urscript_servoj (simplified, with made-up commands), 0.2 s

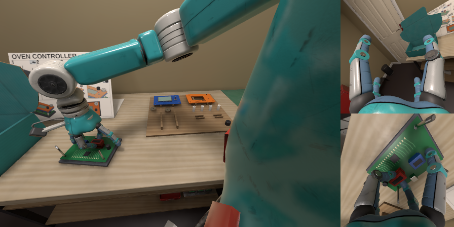R joints 59 30 -72 80 66 -79 120, 469 -133 44, 0 -1 -100, 52 -85 1, 13, tips 0 -12 121, 75 0 122, 0 14 122, -75 0 122. L joints -61 73 37 143 -62 -10 -123, 344 406 368, 95 -31 -7, -29 -94 17, 126, tips 0 73 123, 73 0 123, 0 -73 123, -73 0 123. Torso joints 484. Base. Head -55 36. Camera 126 -71 343, 46 -66 -59, -82 -57 0
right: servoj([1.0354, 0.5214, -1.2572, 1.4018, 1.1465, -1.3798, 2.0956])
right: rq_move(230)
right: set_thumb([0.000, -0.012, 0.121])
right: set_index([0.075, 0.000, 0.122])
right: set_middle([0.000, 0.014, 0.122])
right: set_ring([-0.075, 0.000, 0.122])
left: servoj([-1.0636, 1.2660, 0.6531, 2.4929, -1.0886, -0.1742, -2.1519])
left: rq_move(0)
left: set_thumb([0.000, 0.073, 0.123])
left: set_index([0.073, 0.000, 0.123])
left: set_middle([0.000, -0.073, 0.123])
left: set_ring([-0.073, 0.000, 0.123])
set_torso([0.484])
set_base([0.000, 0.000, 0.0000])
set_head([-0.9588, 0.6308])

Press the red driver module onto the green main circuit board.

right: servoj([1.0397, 0.5250, -1.2532, 1.4091, 1.1504, -1.3878, 2.0985])
right: rq_move(254)
right: set_thumb([0.000, 0.019, 0.094])
right: set_index([0.076, 0.000, 0.122])
right: set_middle([0.000, -0.028, 0.078])
set_base([0.000, 0.000, 0.0001])
